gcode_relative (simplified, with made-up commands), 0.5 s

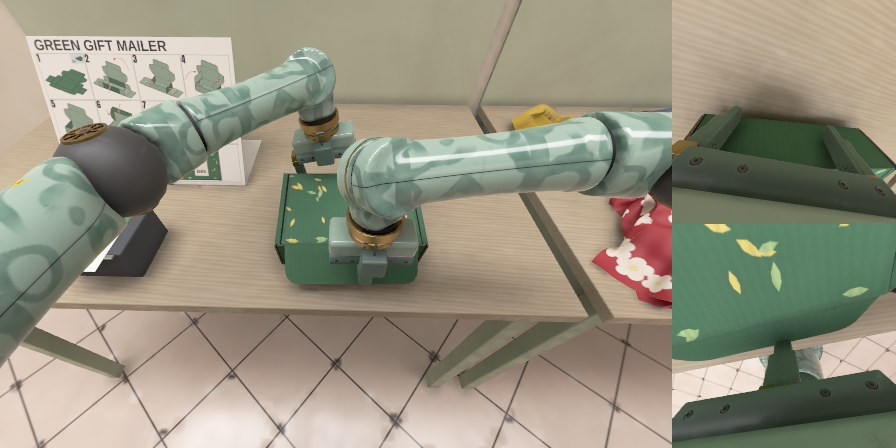R 431 -39 833, 1 0 -100, 1 -100 0, 0. L 653 17 839, 0 -19 -98, 1 -98 19, 110. Base. Camera 207 2 1228, 65 2 -76, 3 -100 0

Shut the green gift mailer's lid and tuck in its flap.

T1 G91 G1 X9.4 Y0.3 Z16.5 A0.0 B-2.4 C0.2 S0.0
